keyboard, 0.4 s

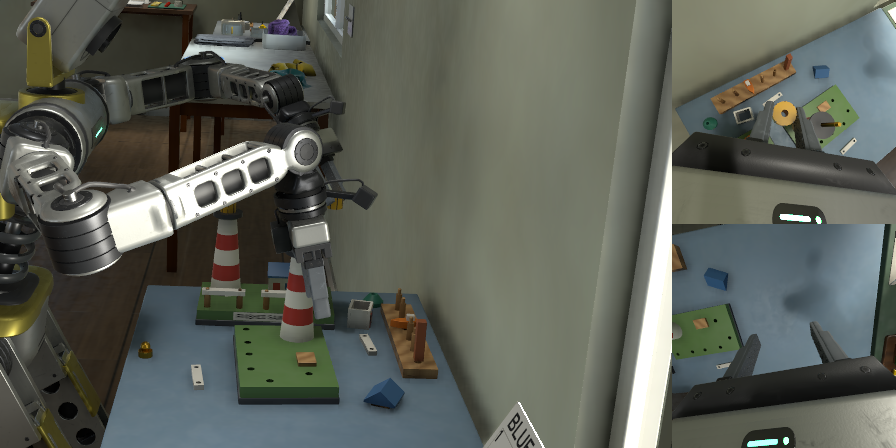R 4 481 1305, 20 98 4, 16 0 -99, 70. L 25 460 1771, 49 78 -38, -61 0 -79, 28. Base. Camera 728, 2 28 96, 100 -6 0

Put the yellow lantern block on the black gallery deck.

L> a44 r16 s62 e4 x10
